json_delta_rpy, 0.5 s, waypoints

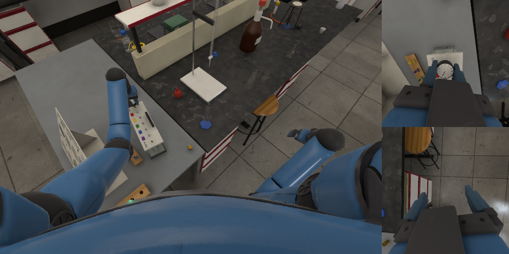R 357 -529 225, 37 -30 -88, -63 -78 0, 94. L 649 282 190, 15 3 -99, 19 -98 0, 39. Base. Camera 96 -4 885, 48 -3 -88, -6 -100 0

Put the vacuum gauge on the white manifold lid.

{"right": {"position": {"x": -0.2, "y": 0.0, "z": 0.1}}, "left": {"position": {"x": -0.8, "y": 0.0, "z": -3.3}, "grip": 0.31}, "base": {"forward": -0.1, "left": 0.0, "turn_left": 0.0}}
